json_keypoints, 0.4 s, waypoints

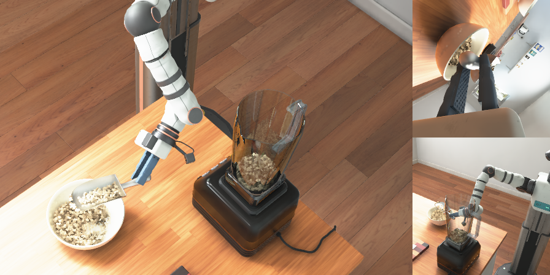R 371 -562 164, 20 -85 -49, 78 -17 60, 21. Camera 1046 -1168 1661, -36 45 -82, 71 70 8
{"arm": {"points": [347.7, -460.3, 222.1, 355.3, -559.0, 151.2, 387.2, -565.9, 176.0]}}

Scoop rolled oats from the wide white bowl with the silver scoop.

{"arm": {"points": [360.3, -494.2, 234.8, 371.8, -577.1, 148.2, 385.4, -585.4, 160.3]}}
